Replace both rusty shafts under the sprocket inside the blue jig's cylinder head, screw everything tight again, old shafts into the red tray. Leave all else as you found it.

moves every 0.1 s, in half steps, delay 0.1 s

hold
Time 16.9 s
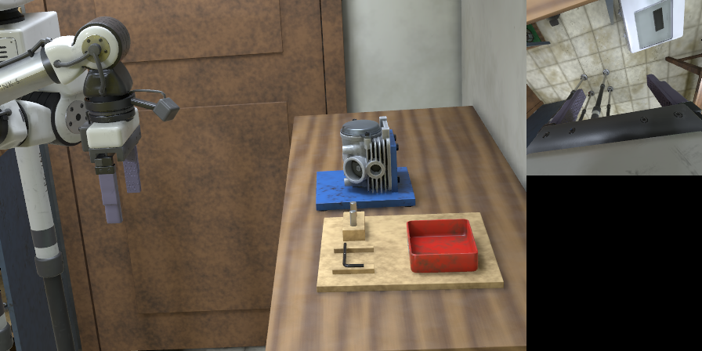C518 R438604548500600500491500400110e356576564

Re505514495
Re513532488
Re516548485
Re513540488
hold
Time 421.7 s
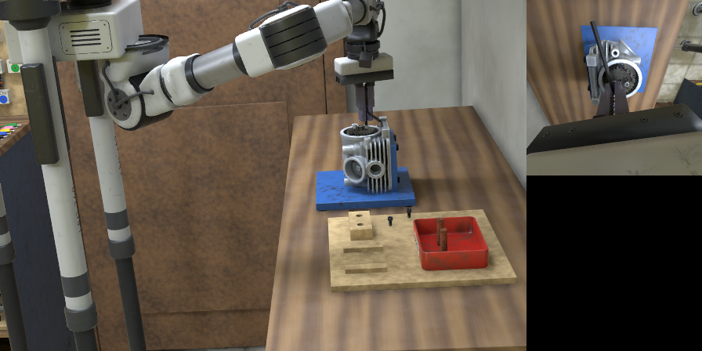C518 R543620691500600500401500483004e506559610

R500496500500408500500e509524498
R500500500500386500500
R500500500500384500500e511534498
R500500500498384500500
R500500500498382500500e506516501
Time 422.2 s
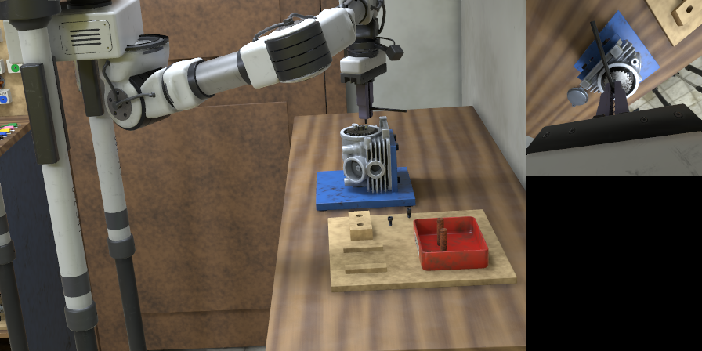C518 R543619691500600500451500413004e507564609

R500502500500382502500e504510501
R500500500500382500500
R500500500500382500500e506526499
R500500500500382500500
R500500500500384500500e506524501
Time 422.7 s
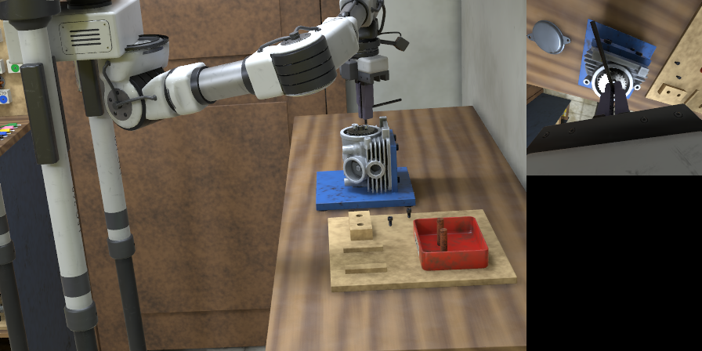C518 R543619691500600500565500424004e509572609

R500500500500384500500
R500500502500382500500e505518503
R500500502500382500500
R500500500500382500500e498490500
R500500500500382500500e497488497
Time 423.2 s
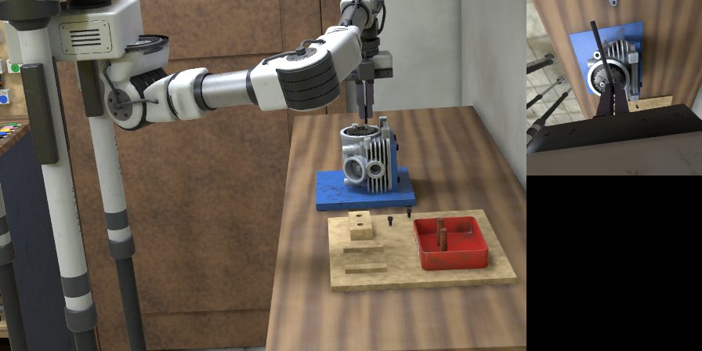C518 R543619692499600500599500512004e511577610

R500500500500382500500e500506498
R500500500500382500500e502508500
R500500500500382500500e497488497
R498500500500382500500e498492500
R498500500500384500500
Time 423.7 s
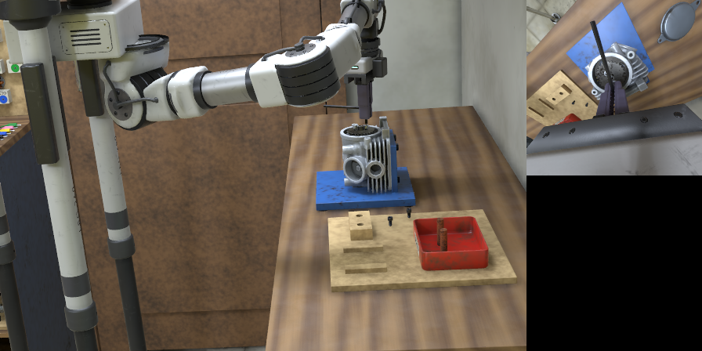C518 R542619691500600500523500597004e510575609

R500500500500384500500e502510500
R500500500500382500500e497488497
R500500500500390500500e498490500
R500502500500432500500
R502504500500474500500
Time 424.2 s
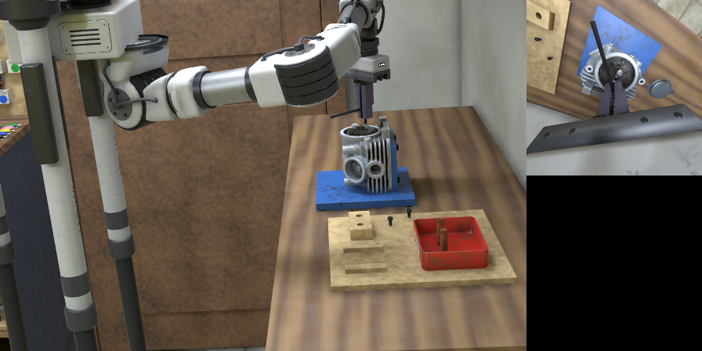C518 R542619691500600500437500578004e510575609

R500508500
R500508500
R500506500
hold
hold
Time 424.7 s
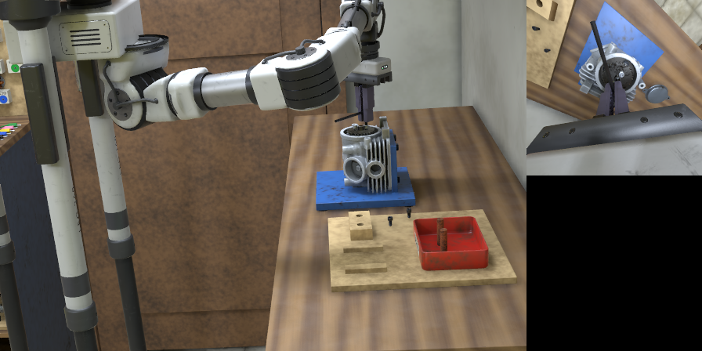C518 R543621691500600500433500574004e510576609

R500500500500550500500e497488497
R500500500502598500500
R500500500500616500500e494476499
R500500500500616500500
R500502500500616500500e494472501
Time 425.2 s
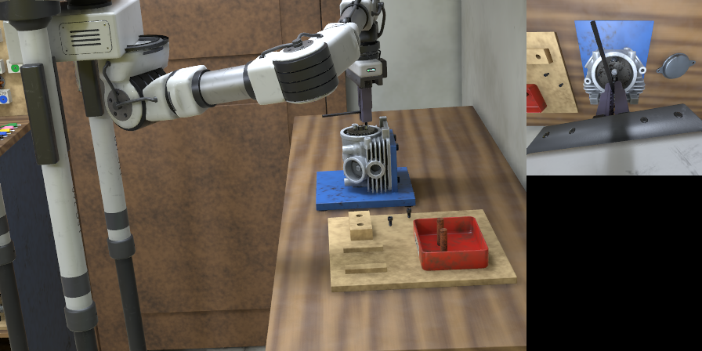C518 R543621691500600500506500600004e509572609

R500502502500618500500
R500500500500618500500e493470503
R500500500500616500500e491468502
R500500500500618500500e491468502
R500502500500618500500e491466504
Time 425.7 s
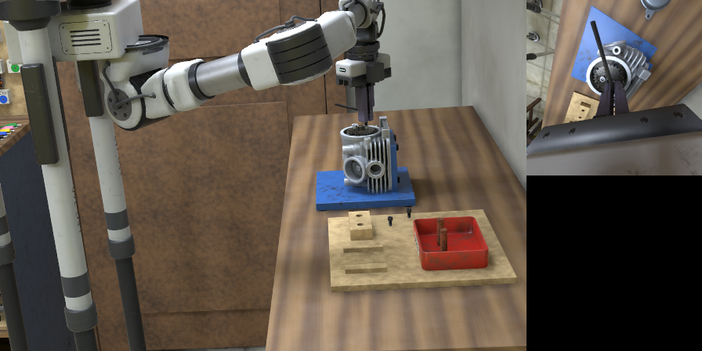C518 R543621691500600500592500540004e507564609

R500500500500618500500
R500500500500618500500e500500500
R500500500500616502500
R500500500502616500500e500504498
R500500500500618500500e500502498
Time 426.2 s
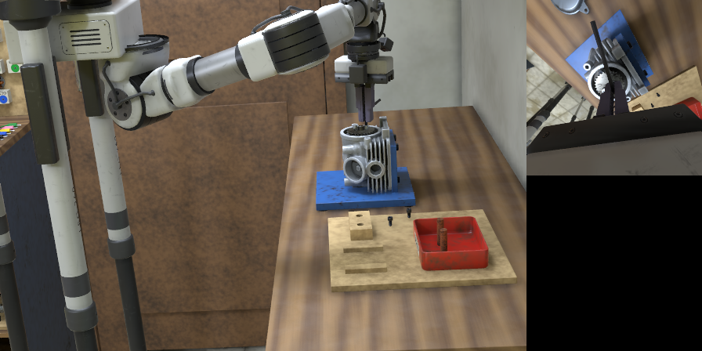C518 R543621691499600500584500446004e507561610

R500500500500618500500
R500500500500618500500e502506500
R500500500500618500500
R500500500500618500500e498498500
R500500500500618500500e498500498
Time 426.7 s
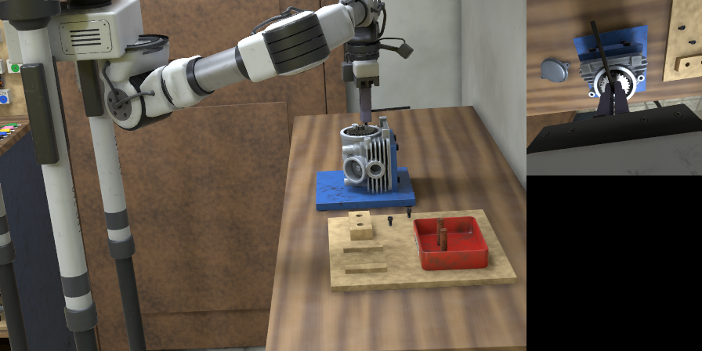C518 R543621691499600500478500402004e506561610

R500500500500618498500
R500500500500618500500e500502498
R500500500500616500500
R500500500500608500500
R500494500500568498500
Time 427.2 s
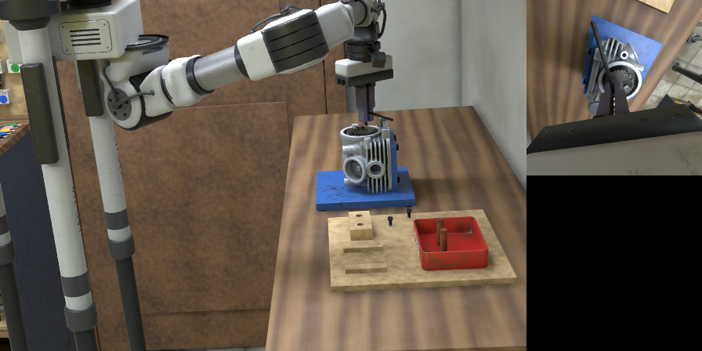C518 R543621691499600500404500473004e506560610

R500488500500518500500
R500490500500456500500
R500496500500408500500
R500500500498386500500e511532498
R500502500498384500500
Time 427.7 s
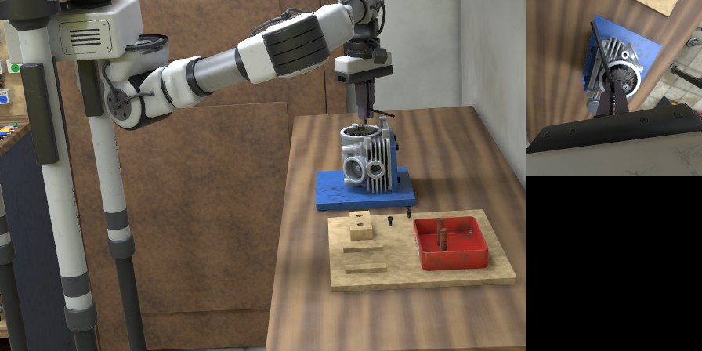C518 R543619691500600500426500433004e507564609

R500500500500384500500e506516501
R500500500500382502500e504510501
R500500500500382500500
R500500500500382500500e506524499
R500500500500384500500
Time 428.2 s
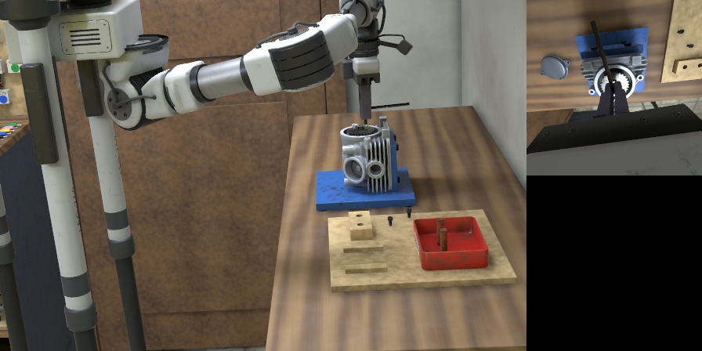C518 R543619691500600500515500401004e509568609

R500500500500384500500e507524504
R500500500500382500500
R500500500500382500500e506524501
R500500502500382500500
R500500500498382500500e503508503
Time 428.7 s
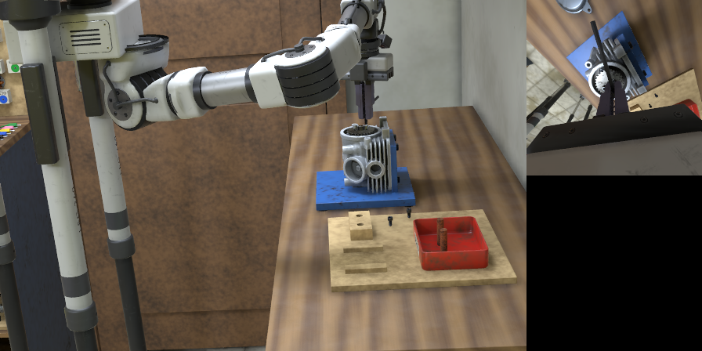C518 R543619691500600500595501469004e510575609

R500502500500382500500e496484499
R500500500500382500500e497490497
R500500500500382500500
R500500502500382500500e500498500
R498500502500384500500e497486497
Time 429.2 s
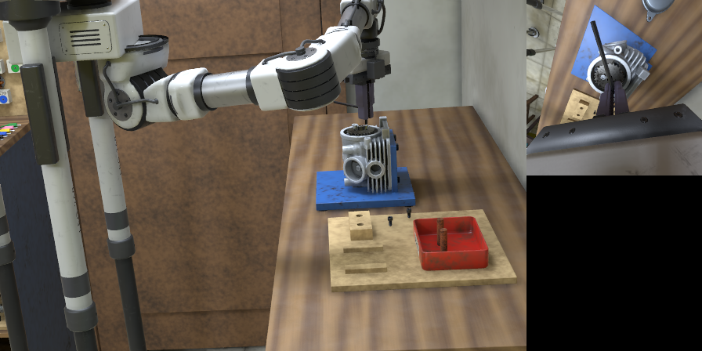C518 R543619691500600500562500578004e511576610

R498498500500384500500e498498498
R500500498500382500500e503514503
R502500500500382500500e500500500
R500500500500382500500e497488497
R498500500500390500500e498498498
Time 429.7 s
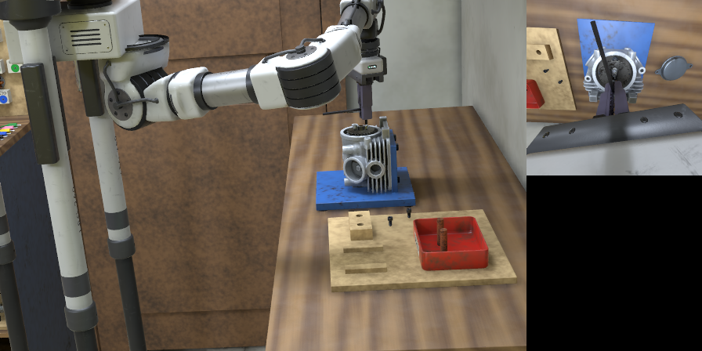C518 R543619691500600500469500595004e510576610

R500502500500432502500
R502504500500476502500
R500508500
R498510500
R500506500
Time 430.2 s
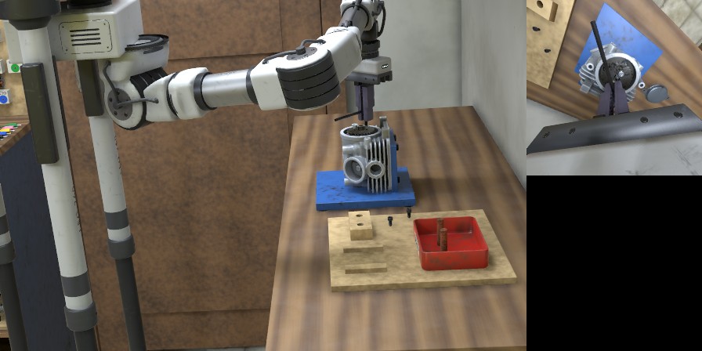C518 R543620691500600500433500575004e511577609

R500504500500498500500
hold
hold
R500502500500550500500e497488497
R500502500500600500500
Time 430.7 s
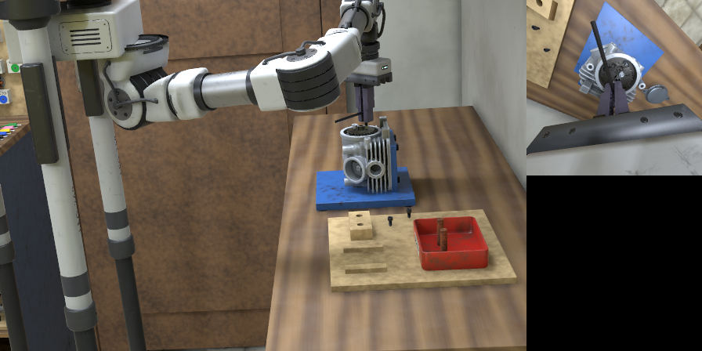C518 R543621691500600500444500583004e510576609

R500502500500616500500e494476499
R500502500500616500500
R500502500500618500500e494472501
R500502500500618500500
R500502500500618500500e494474501
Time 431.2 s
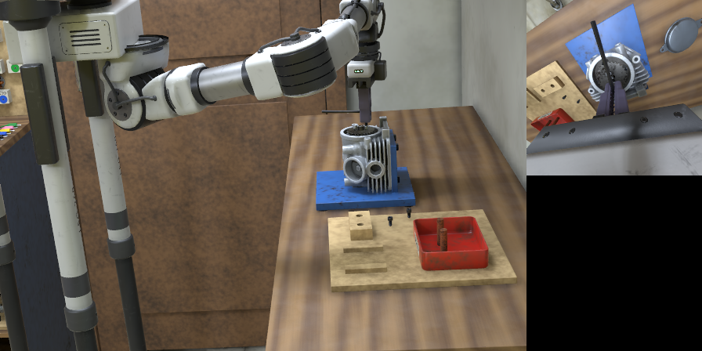C518 R543621691500600500548500588004e509569609

R500502500500618500500e493470503
R500502500500618500500
R500502500500618500500e493472505
R500502500500618500500e489464504
R500502500500618500500e495484503
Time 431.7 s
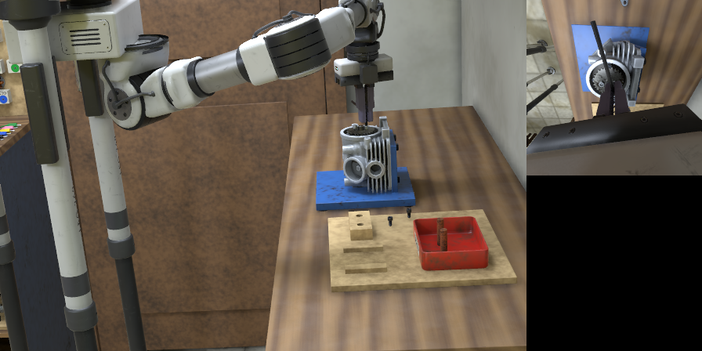C518 R543621691500600500600500508004e507563609

R500502500500618500500
R500502500502616500500
R500502500502616500500e502510498
R500502500500618500500
R500502500500618502500e502502500
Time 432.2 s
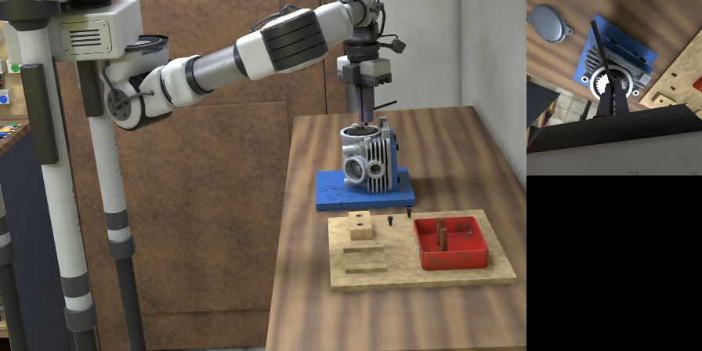C518 R543621691500600500552500415004e506561610

R500502500500618500500e502506498
R500500500500618500500
R500500500500618500500e500504498
R500500500500618500500
R500500500500618500500e500504498
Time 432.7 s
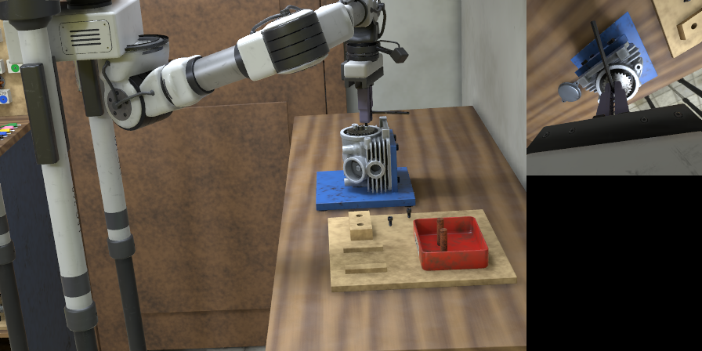C518 R543621691499600500438500421004e506561610

R500500500500618500500e500504498
R500500500500608500500
R500494500500568500500
R500488500500516498500
R500490500500456498500
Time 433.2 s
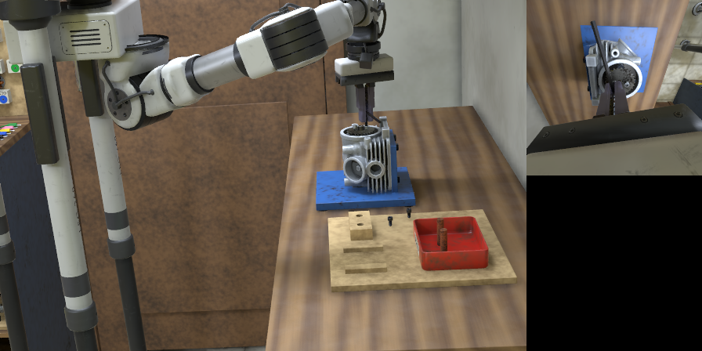C518 R543620691500600500402500482004e506560609

R500496500498408500500
R500500500498386502500e512532501
R500500500500382502500
R500500500500384500500e504514499
R500502500500384500500e502506500
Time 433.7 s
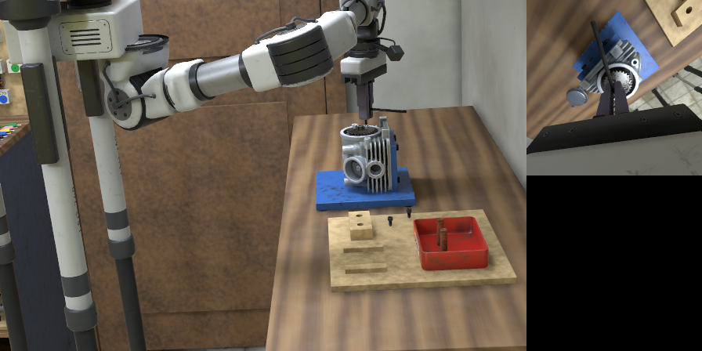C518 R543619691499600500451500413004e508566609

R500500500500382500500
R500500500500382500500e506526499
R502500500500382500500
R500500500500382500500e507524504
R500500502500384500500
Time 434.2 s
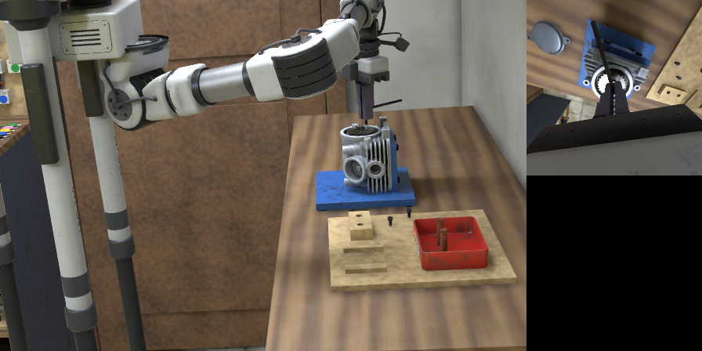C518 R543619691500600500565500424004e510573609

R498500500500384500500e504522499
R500500500500382500500
R500500500500382500500e500500500
R500502502500382500500e498484502
R500500500500382500500
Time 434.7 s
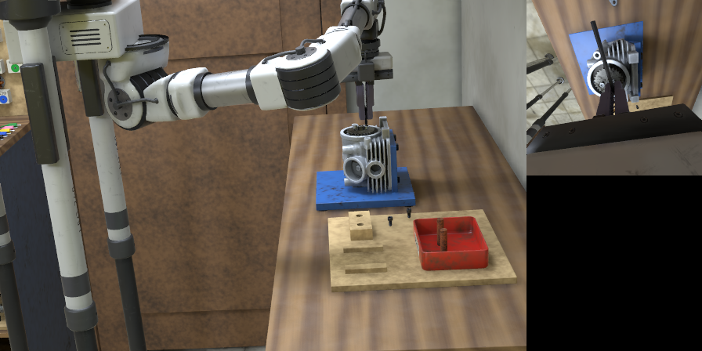C518 R543620691500600500597500523004e510575609

R500500500500382500500e503512503
R500500500500382500500e498498498
R498500500500382500500e497488497
R498500500500382500500e500500500
R500500500500382500500e503512503
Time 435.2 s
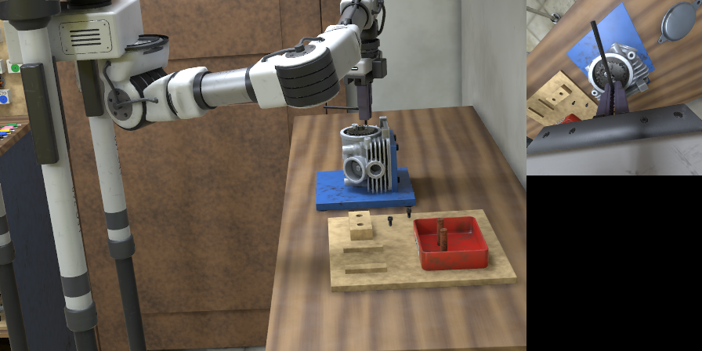C518 R542619691500600500523500597004e510576609

R502500500500382500500e498492500
R500500500500384500500e497488497
R500498500500392500500e500500500
R500502500502430500500
R500506500
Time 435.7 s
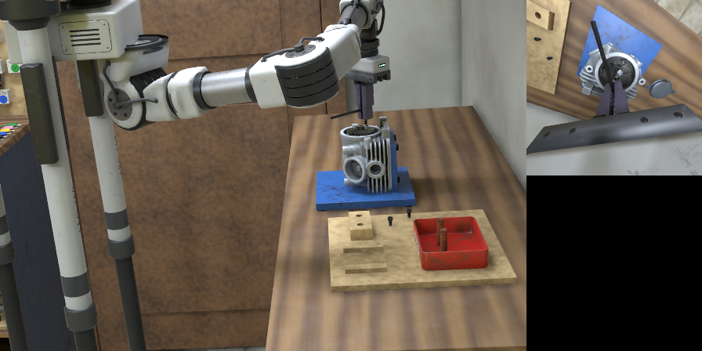C518 R543620691500600500434500576004e510576609

R500508500500496500500
R500508500
hold
hold
hold
